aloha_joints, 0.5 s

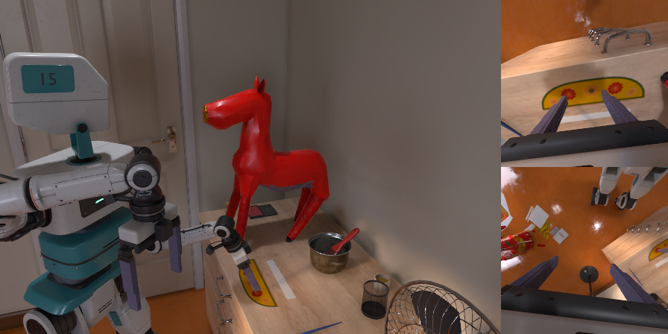R joints 129 34 -114 74 -60 98 -145, 516 -241 422, 0 0 -100, 0 100 0, 128. L joints 7 -2 6 108 -16 -96 33, 457 329 30, 28 26 -93, -68 73 0, 84. Torso joints 363. Camera 1031 -807 980, -42 83 -37, 89 45 -1
[0.119, -0.037, 0.097, 1.887, -0.281, -1.681, 0.577, 0.66, 2.244, 0.590, -1.992, 1.287, -1.043, 1.712, -2.524, 1.00, 0.363]

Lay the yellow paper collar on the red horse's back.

[0.121, -0.036, 0.104, 1.834, -0.269, -1.637, 0.580, 0.66, 2.244, 0.589, -1.992, 1.287, -1.043, 1.712, -2.524, 1.00, 0.363]
